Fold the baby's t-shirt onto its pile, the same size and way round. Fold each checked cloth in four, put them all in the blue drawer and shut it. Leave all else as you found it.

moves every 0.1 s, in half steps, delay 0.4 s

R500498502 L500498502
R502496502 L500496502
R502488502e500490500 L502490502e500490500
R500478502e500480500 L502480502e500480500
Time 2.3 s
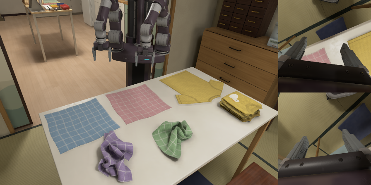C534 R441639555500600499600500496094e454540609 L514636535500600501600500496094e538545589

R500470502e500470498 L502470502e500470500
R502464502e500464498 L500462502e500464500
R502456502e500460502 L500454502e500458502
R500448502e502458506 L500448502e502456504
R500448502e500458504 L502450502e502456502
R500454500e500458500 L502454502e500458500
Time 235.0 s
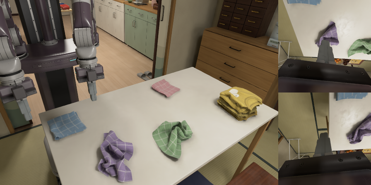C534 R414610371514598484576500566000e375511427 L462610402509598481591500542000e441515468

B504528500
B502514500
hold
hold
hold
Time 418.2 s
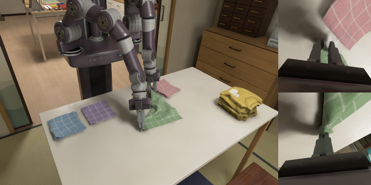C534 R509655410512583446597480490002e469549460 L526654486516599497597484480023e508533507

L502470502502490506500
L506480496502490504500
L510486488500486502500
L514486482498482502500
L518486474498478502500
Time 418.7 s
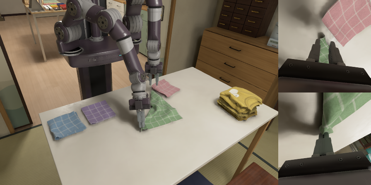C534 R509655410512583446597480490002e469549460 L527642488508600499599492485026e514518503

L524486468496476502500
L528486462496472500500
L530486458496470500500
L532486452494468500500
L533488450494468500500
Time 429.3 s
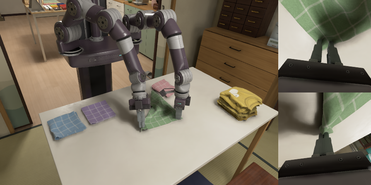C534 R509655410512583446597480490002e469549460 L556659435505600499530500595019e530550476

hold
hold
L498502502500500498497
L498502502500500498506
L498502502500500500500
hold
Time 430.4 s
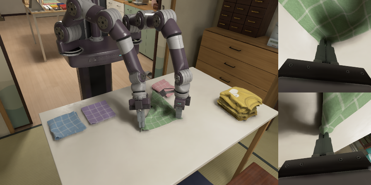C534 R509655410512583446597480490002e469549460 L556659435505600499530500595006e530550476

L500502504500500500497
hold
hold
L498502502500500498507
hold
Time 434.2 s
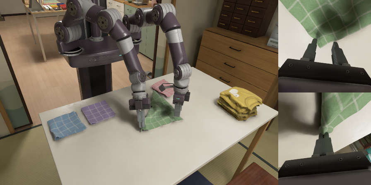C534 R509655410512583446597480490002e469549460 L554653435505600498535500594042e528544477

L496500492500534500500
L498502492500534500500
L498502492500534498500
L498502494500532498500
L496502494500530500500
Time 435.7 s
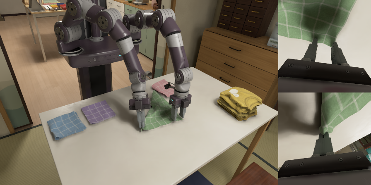C534 R509655410512583446597480490002e469549460 L553656430502600496589500545039e529549475

L498506502498500500497
L498504502498500500496
hold
L498504502500500500503
hold
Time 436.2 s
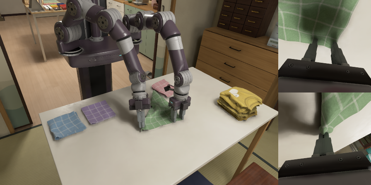C534 R509655410512583446597480490002e469549460 L553659430502600496590500544039e529551475

hold
hold
hold
L498504502500500500494
hold
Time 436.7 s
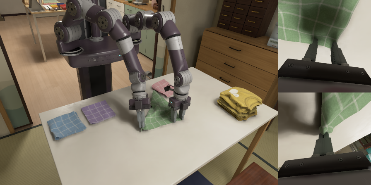C534 R509655410512583446597480490002e469549460 L553659430502600495590500544038e529551475

hold
hold
L498504502500498500495
hold
hold
hold
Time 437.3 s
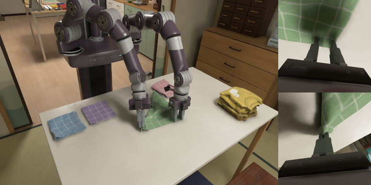C534 R509655410512583446597480490002e469549460 L553659430502600495590500544032e529552475

L498504502500500500495
hold
hold
hold
L498504502500500500495
hold
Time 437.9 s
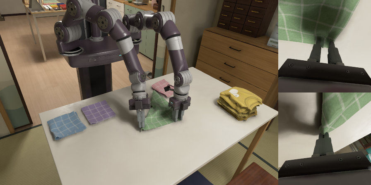C534 R509655410512583446597480490002e469549460 L553659430502600495589500545023e529552474

hold
hold
L498504502500500500494
hold
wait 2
L498504502500500498497
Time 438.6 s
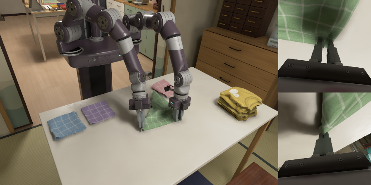C534 R509655410512583446597480490002e469549460 L553659430502600496589500545018e529552474

L498504502500500498505
hold
hold
L500504502498500500504
hold
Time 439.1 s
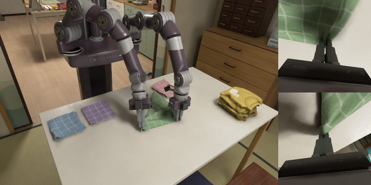C534 R509655410512583446597480490002e469549460 L553659430503600496590499545009e529552474

L500504502500500500490
hold
hold
hold
hold
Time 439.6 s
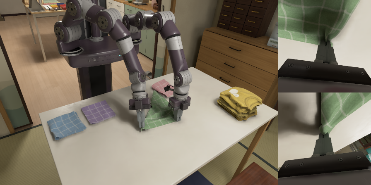C534 R509655410512583446597480490002e469549460 L553659430503600495590500544003e529551475

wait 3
R496492502 L498496504498498500500
R496482502502500502500 L496484508498496498500
R494470506502498504500 L492466512498492498500
R490458508 L490450514496490498500
R488448510500498504500 L488438520494488498500
R490438510502498506500 L486428522494486496500
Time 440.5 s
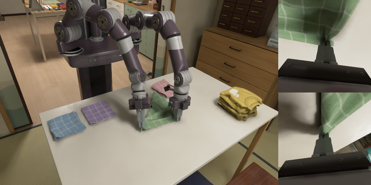C534 R509654410512583446598480490002e469548460 L553658430503600495589500545002e529551475

R488434512502498508500 L486424524496484496500
R486432514502498508500 L484420526496484496500
R486432514502498508500 L484420528496484496500
R486432514502498506500 L482422530496484496500
R486436514502498506500 L482426528498486498500
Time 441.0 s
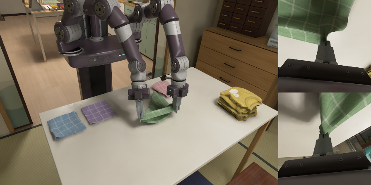C534 R507640412510585448598484492002e467537462 L550643435507599490584500555002e526536480

R484440514504498506500 L484432528498488498500
R484444516504498506500 L484438528498488498500
R480446520504498506500 L482440530500488498500
R478444526504496506500 L482440534500490498500
R474440530506496506500 L480438538500490498500
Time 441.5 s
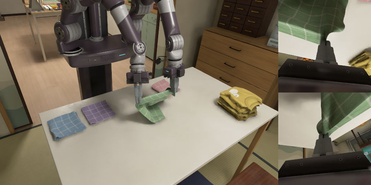C534 R504623416506586449599490495002e461521466 L546623442511599487575500566002e519517491

R470440534506496506500 L478438540500490500500
R470440536506496506500 L478438540500488500500
R470442536506496508500 L478440540502488498500
R468444536508496508500 L478442540502490498500
R468450534508498506500 L480446538502492498500
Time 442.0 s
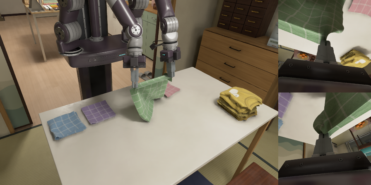C534 R499607423505589454600494499002e452509472 L541607451514598486568500573002e511504503

R470454532506498506500 L484452536502492498500
R474460528506498506500 L486458532502492498500
R478468522504498506500 L488466526502494498500
R482476514502498506500 L494476520
R486486508502500504500 L498484514502498498500
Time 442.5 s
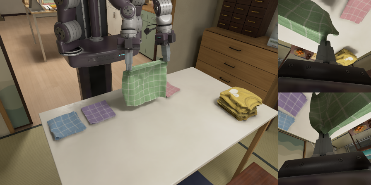C534 R492592433504592460600497502003e440499480 L535592461516598487561501579002e503496518

R490494504
L502496504
hold
hold
hold
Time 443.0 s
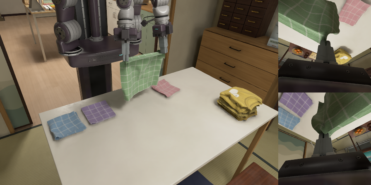C534 R488585438503593463600499504003e433496483 L532585466517598487558501581002e499493527

hold
hold
hold
hold
hold
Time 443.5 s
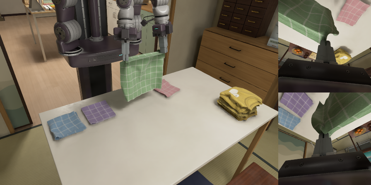C534 R488585438503593463600499504003e432496483 L532585466517598488558500581002e499493527

hold
hold
hold
hold
hold
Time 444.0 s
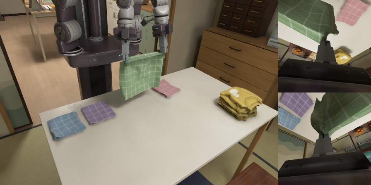C534 R488585438503593463600499504003e432496483 L532585466517598488558500581002e499493527

hold
hold
hold
hold
hold
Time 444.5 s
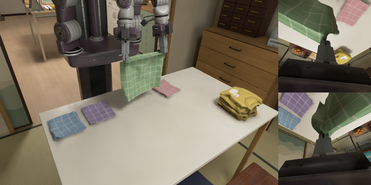C534 R488585438503593463600499504003e432496483 L532585466517598488558500581002e499493527

hold
hold
hold
hold
hold
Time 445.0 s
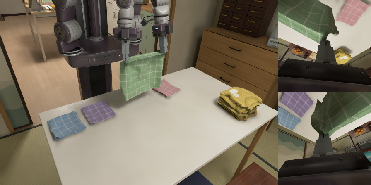C534 R488585438503593463600499504003e432496483 L532585466517598488558500581002e499493527

hold
hold
hold
hold
hold
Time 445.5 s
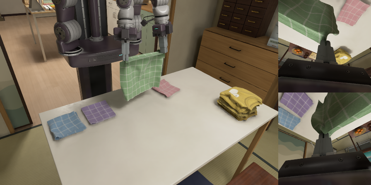C534 R488585438503593463600499504003e432496483 L532585466517598488558500581002e499493527

hold
hold
hold
hold
hold
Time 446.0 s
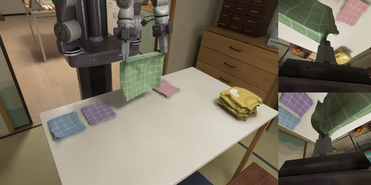C534 R488585438503593463600499504003e432496483 L532585466517598488558500581002e499493527

hold
hold
hold
hold
hold
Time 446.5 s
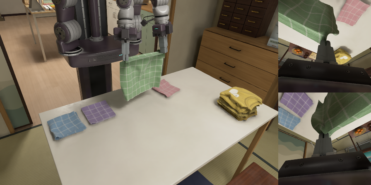C534 R488585438503593463600499504003e432496483 L532585466517598488558500581002e499493527

hold
hold
R488502508 L496500512
R480502518 L488500524500500498500
R472504534496498502500 L478502538
